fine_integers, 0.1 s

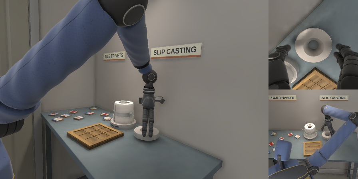R 529 -642 56, 0 0 -100, -95 -32 0, 145, tips 0 -85 177, 15 83 178, -15 82 178. Base. Camera -226 -849 344, 93 35 -12, 36 -93 5
52907,-64187,5558,-25560,18247,52,14455,0,-8498,17698,1517,8259,17843,-1517,8155,17816,0,0,0

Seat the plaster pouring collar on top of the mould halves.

52915,-64260,3770,-25557,18243,21,13778,0,-8198,17698,1517,7859,17843,-1517,7654,17816,-8,8,-1
